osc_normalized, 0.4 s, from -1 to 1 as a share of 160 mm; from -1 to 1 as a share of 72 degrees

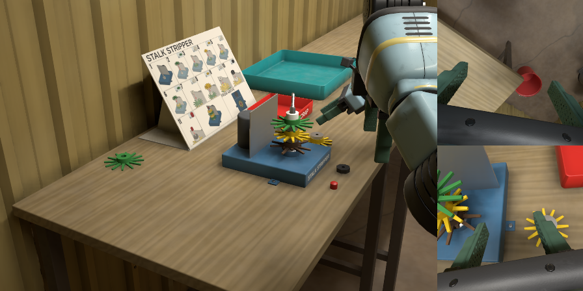R 467 -479 114, 74 -18 -65, -23 -97 1, 62. L 428 57 287, 0 0 -100, 0 100 0, 110. Base. Camera 581 824 629, 12 -90 -42, -99 -12 -2

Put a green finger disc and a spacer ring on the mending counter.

[0.238, 0.383, 0.328, -0.001, -0.002, -0.016, -0.13, 0.000, 0.000, 0.000, 0.000, 0.000, 0.000, -1.00, 0.000, 0.000, 0.000]
